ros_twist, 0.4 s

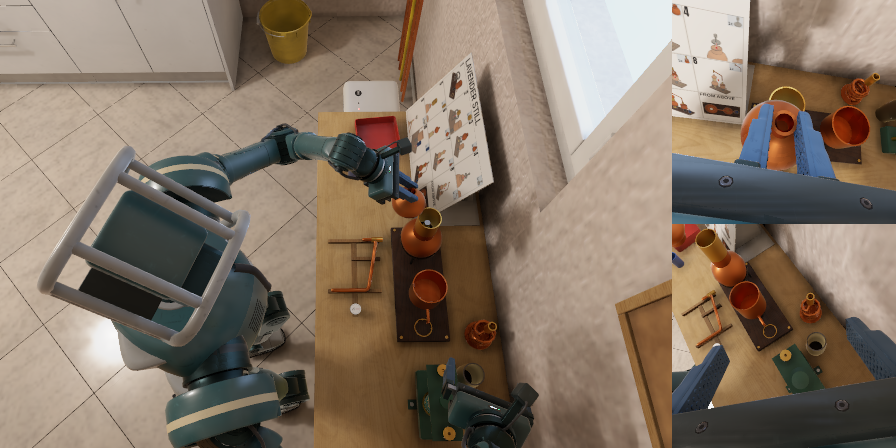R 487 -289 407, 41 53 -74, 78 -62 0, 110. L 521 126 335, 66 -25 -71, -35 -94 0, 21. Base. Camera 225 -287 1233, 11 39 -91, 96 -29 -1

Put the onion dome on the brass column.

right_twist: {linear: {x: 0.000, y: 0.000, z: 0.000}, angular: {x: 0.00, y: 0.00, z: 0.00}}
right_gripper: {position: 0.110}
left_twist: {linear: {x: 0.011, y: -0.029, z: 0.006}, angular: {x: 0.00, y: 0.00, z: 0.00}}
left_gripper: {position: 0.000}
cmd_vel: {linear: {x: 0.000, y: 0.000}, angular: {z: 0.000}}
